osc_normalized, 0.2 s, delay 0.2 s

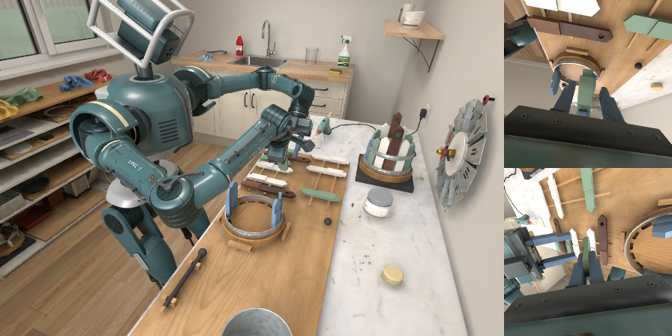R 452 43 1070, -5 59 -81, 9 -80 -59, 7. L 452 118 1046, -3 -62 -78, 100 -7 2, 43. Base. Camera 637 -705 1501, -30 80 -53, 93 36 2

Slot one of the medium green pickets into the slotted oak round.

[-0.120, -0.166, 0.114, -0.185, -0.120, 0.451, 1.00, -0.141, 0.271, -0.126, 0.183, -0.179, -0.490, 0.22, 0.000, 0.000, 0.000]
